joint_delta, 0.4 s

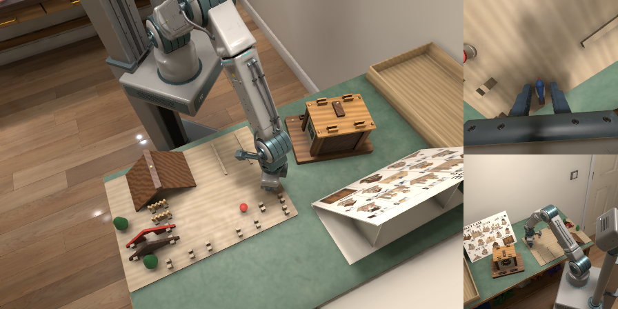R joints 33 44 2 102 -1 34 -45, 505 -271 23, 1 0 -100, -24 97 0, 30. Torso joints 555. Base. Camera 583 -628 841, -24 43 -87, 92 39 -6

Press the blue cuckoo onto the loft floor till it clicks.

R500500500502500499500470 B500500500
